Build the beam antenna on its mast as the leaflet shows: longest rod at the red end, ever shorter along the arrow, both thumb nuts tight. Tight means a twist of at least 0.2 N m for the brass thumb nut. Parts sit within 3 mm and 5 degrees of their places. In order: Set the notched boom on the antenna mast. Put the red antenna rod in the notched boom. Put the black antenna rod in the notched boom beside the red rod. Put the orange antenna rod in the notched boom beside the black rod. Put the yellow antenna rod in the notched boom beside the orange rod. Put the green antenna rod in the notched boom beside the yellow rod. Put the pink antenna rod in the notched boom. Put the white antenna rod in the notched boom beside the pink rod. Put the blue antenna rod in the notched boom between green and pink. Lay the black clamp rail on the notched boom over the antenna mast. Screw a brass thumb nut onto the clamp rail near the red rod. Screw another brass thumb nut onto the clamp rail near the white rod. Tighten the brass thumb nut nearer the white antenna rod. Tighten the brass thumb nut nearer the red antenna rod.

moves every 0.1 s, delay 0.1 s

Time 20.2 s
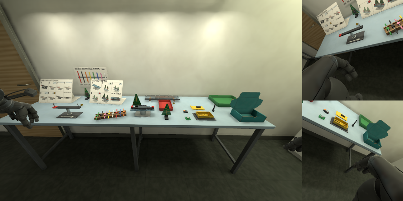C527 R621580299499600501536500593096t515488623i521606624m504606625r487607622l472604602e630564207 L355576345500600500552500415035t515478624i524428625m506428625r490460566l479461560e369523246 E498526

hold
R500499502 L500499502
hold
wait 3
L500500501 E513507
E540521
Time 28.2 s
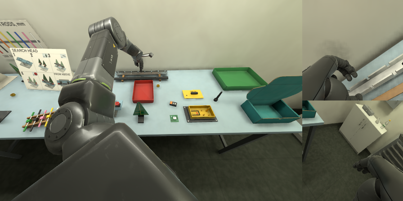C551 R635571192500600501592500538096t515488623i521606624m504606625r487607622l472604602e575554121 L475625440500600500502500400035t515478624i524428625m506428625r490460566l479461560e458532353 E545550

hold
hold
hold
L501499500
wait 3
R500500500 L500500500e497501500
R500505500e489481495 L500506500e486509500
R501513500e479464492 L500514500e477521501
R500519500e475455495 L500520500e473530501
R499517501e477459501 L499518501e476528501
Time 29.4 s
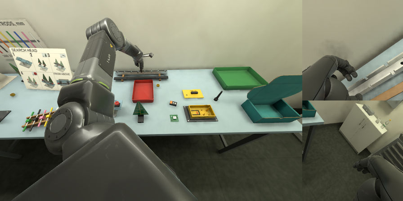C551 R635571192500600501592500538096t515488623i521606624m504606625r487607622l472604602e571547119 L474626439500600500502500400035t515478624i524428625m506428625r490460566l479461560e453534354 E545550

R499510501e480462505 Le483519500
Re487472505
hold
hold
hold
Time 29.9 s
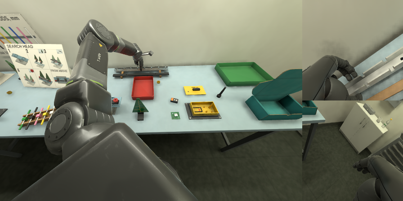C552 R634570191500600501592500539096t515488623i521606624m504606625r487607622l472604602e563526119 L473624438500600500502500400035t515478624i524428625m506428625r490460566l479461560e446536352 E545550

hold
Lt500496500i500504500m500504500
Lt500495500i500505500m500505500
Lt500495500i500505500m500505500
Lt500496500i500505500m500505500
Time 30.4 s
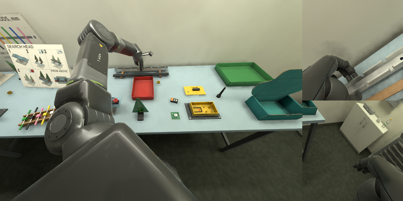C552 R634570191500600501592500539096t515488623i521606624m504606625r487607622l472604602e563526119 L473625438500600500502500400028t515475624i524432625m506432625r490460566l479461560e446536352 E545550

Lt500501500i500505500m500505500
Li500505500m500505500
Lt501495499i499502499m500502499
Lt501484496i499504498m500504497r500500497l500500498
Lt502477493i499507497m500507496
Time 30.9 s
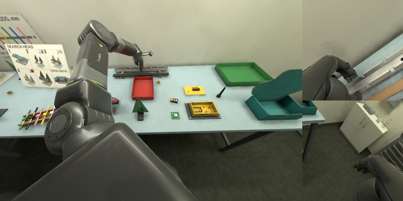C552 R634570191500600501592500539096t515488623i521606624m504606625r487607622l472604602e563526119 L473625438500600500502500400023t515474624i524436625m506436625r490460566l479461560e446536352 E545550

Lt502478493i499509497m500509496r500500497l501500497
L501496500t502480494i499510497r500500497
L501488500r500500497l501499497
L501477499r500500497
L500466497501501500500r500500497l500500498
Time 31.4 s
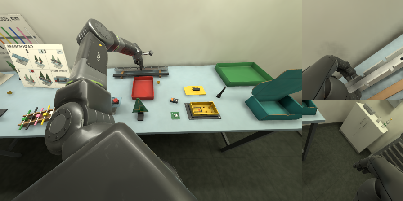C552 R634570191500600501592500539096t515488623i521606624m504606625r487607622l472604602e563526119 L473623438500600500502500400021t515471624i524436625m507435625r491460561l479460555e445535352 E545550

L500458491r500500497l500500498
L500453484500502500500
L500450476499503500500
L499448472499504500500r499499499l500499498
L499445470500505500500
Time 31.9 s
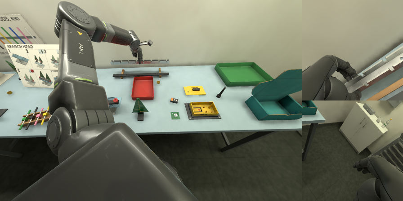C552 R634570191500600501592500539096t515488623i521606624m504606625r487607622l472604602e563526119 L473603432500600501499501400021t515471624i524436625m507435625r491460558l479460553e436524347 E545550

L499445470500505500500
L500445470499504501500r500499499l500499499
L500445470499504501500
L500446471499504501500
L499448472499504500500r500498499e481486478
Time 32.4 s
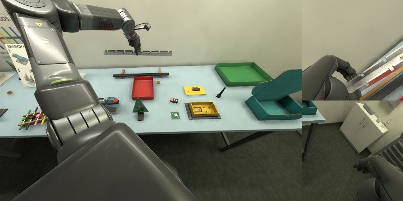C552 R634570191500600501592500539096t515488623i521606624m504606625r487607622l472604602e563526119 L472577418500600501492501400021t515471624i524436625m507435625r490459556l478458551e420515336 E545550

L499451474499504500500e485486479
L500456476499504500500
L501461479
L501467483499503501500
L501472486
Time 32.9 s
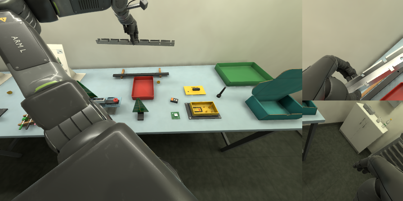C552 R634570191500600501592500539096t515488623i521606624m504606625r487607622l472604602e563526119 L471557406500600501487501401021t515471624i524436625m507435625r490457556l478458550e412509327 E545550

L501478489499502500500
L501483492
L501491496500501500500
hold
L501499501
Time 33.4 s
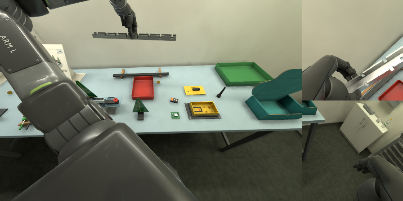C552 R634570191500600501592500539096t515488623i521606624m504606625r487607622l472604602e563526119 L471549402500600501484501401021t515471624i524436625m507435625r490457556l478458550e411507323 E545550

hold
hold
hold
hold
hold
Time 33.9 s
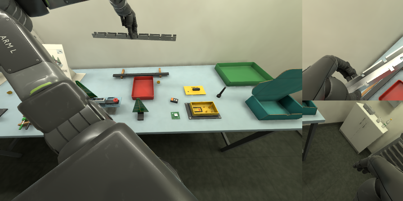C552 R634570191500600501592500539096t515488623i521606624m504606625r487607622l472604602e563526119 L471549402500600501484501401021t515471624i524436625m507435625r490457556l478458550e411507323 E545550

L502499501
hold
hold
hold
hold
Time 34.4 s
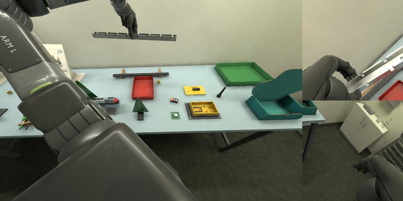C552 R634570191500600501592500539096t515488623i521606624m504606625r487607622l472604602e563526119 L472549402500600501484501401021t515471624i524436625m507435625r490457556l478458550e411507323 E545550

B498503500
B494506501
B488511503
B484515505
B479519505
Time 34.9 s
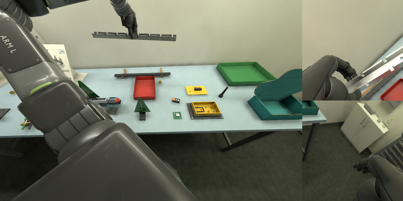C552 R633570191500600501592500539096t515488623i521606624m504606625r487607622l472604602e562526119 L471549402499600501484500401021t515471624i524436625m507435625r490457556l478458550e411507323 E545550

B475523506
B470527507
B467530509
B463533510
B460537511
